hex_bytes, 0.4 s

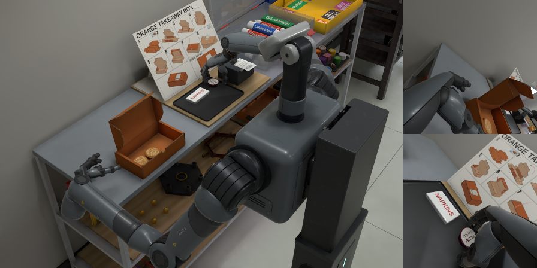R 33 1158 1724, 1 100 0, -95 1 31, 61, tips 17 8 124, 27 85 125, 6 86 125, -16 86 121. L -342 1119 1179, 70 11 70, 70 -26 -66, 96, tips 17 12 122, 29 -105 124, 6 -106 125, -18 -106 121. Base. Camera 2002, -1 65 76, 100 2 0

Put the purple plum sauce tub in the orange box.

80671A8068008008005BC800800800800800800800800800800800800800800800800800800000800800800800800800800800800800800800800800800
